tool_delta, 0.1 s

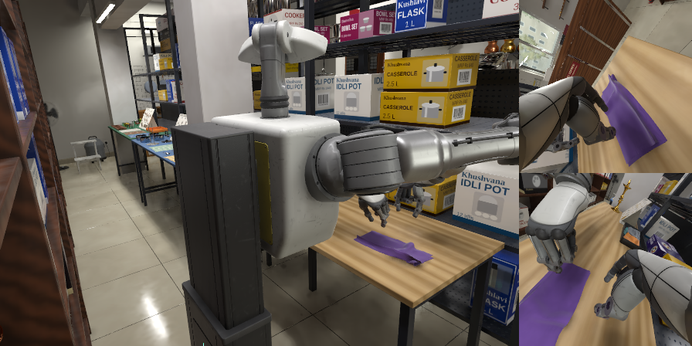R 498 486 1088, -13 99 -5, -49 -2 87, 32, tips 13 18 134, 16 84 136, 7 47 80, -11 44 72. L 385 509 1063, 31 93 21, -54 -1 84, 21, tips 14 -25 134, 17 -76 136, 7 -47 80, -11 -44 71. Base. Camera 597, -2 28 96, 100 6 0

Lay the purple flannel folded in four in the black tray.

R504463508502508499501t500500500i500500500m500500499r500500499 L518473504502503500499t500500500i500500500m500500500r500500500 B500500500
